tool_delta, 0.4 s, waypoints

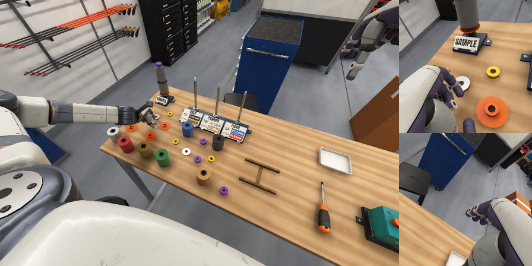R 361 190 373, 0 100 0, 43 0 90, 96, tips 15 -12 123, 21 106 124, 4 106 125, -13 107 122, -28 104 102. L -226 601 562, 40 91 12, 29 0 -96, 21, tips 16 -22 106, 17 -72 108, 6 -43 74, -10 -40 66, -21 -39 60. Base. Head 25 51. Camera 645, 0 78 63, 100 0 0

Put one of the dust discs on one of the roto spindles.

R500500500 L519500557501500500501t500500500i500500500m500500500r500499499l500500499
